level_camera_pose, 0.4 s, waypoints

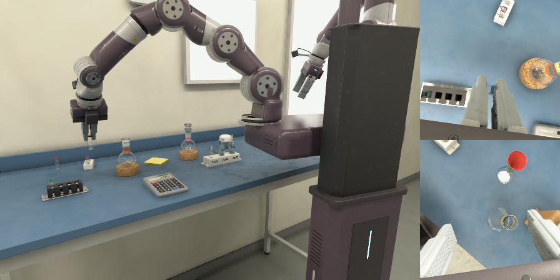R 374 65 1200, -36 91 21, 7 -20 98, 94. L -381 179 871, -27 86 44, 85 -1 53, 12. Base. Camera 348, 0 22 98, 100 0 0
R594516550464591521507480598094 L405545468473586544585499553012 B500500500

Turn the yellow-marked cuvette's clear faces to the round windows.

R593516550 L395559453472586543584500555008
